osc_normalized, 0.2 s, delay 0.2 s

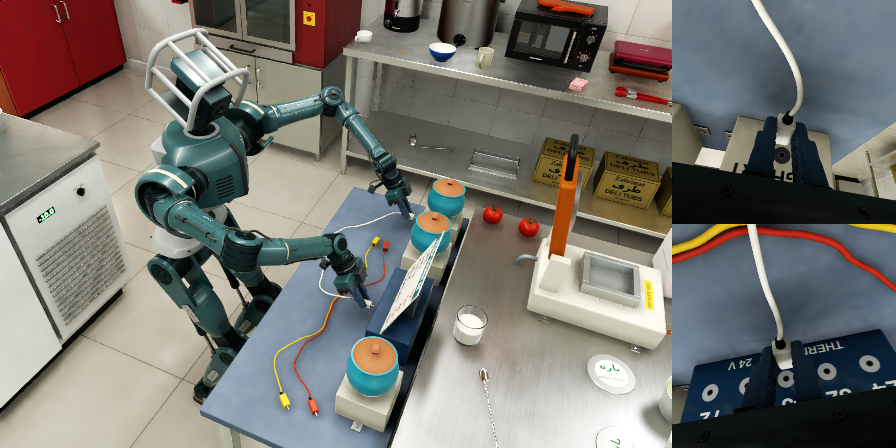R 589 -101 48, 50 -1 -87, 2 100 0, 16. L 599 349 48, 50 -1 -87, 2 100 0, 16. Base. Camera 839 -1086 1183, -26 72 -64, 93 37 4

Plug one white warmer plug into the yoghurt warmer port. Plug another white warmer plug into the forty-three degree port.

[0.048, -0.010, 0.011, 0.003, -0.006, -0.007, 0.99, 0.054, 0.017, 0.014, 0.000, 0.000, 0.000, 1.00, 0.000, 0.000, 0.000]
